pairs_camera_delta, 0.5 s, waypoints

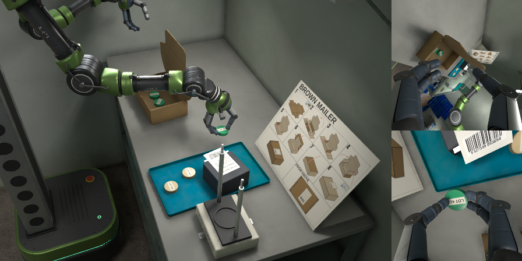R 94 -9 1379, 14 74 66, -97 25 -7, 30, tips 0 -23 144, 12 23 146, -12 25 146. L -240 -472 1666, 55 83 -1, 69 -46 -56, 60, tips 0 39 145, 12 -38 146, -12 -38 147. Base. Camera 1814, 0 -75 -66

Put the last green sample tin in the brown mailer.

R: position x=-165 y=-86 z=+90 rotation rx=-0.5 ry=-20.7 rz=-16.9 grip=-15 thumb thumb_x=+0 thumb_y=+19 thumb_z=-7 index index_x=+0 index_y=-15 index_z=-4 middle middle_x=+0 middle_y=-13 middle_z=-4 | L: position x=-1 y=+0 z=+0 grip=+1 thumb thumb_x=+0 thumb_y=+0 thumb_z=+0 index index_x=+0 index_y=-1 index_z=+0 middle middle_x=+0 middle_y=-1 middle_z=+0 | base forward=+0 left=+0 turn_left=+0.0
